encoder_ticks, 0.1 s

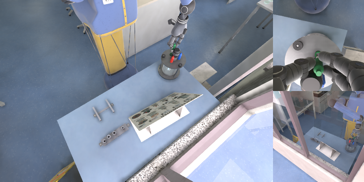R joints 116 -2 -106 111 -65 18 103, 549 220 260, 0 0 -100, -16 99 0, 7, tips 0 -17 176, 15 9 176, -15 17 178. Torso joints 794. Base. Camera 962 -373 922, -35 24 -90, 55 83 0
3370,2029,839,3308,1308,2258,3224,7,0,-17,176,15,9,176,-15,17,178,794,0,0,2048

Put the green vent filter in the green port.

3364,2030,832,3312,1315,2244,3224,0,0,-12,174,15,8,176,-15,8,176,793,0,0,2048
